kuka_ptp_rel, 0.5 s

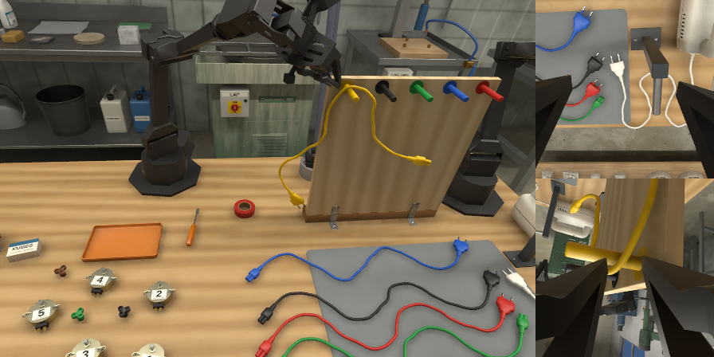R joints 48 12 51 44 90 -66, 260 -39 411, -30 71 -64, -85 -50 -15, 22. L joints -1 -20 91 2 108 2, 301 468 318, 0 -3 -100, -4 100 -3, 66. Camera 896 -158 655, -79 1 -61, -3 100 5

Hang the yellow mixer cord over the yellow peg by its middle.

R: PTP_REL {A1 -4.50, A2 -0.04, A3 -4.54, A4 2.61, A5 6.44, A6 0.47}
R: GRIP(32.3)
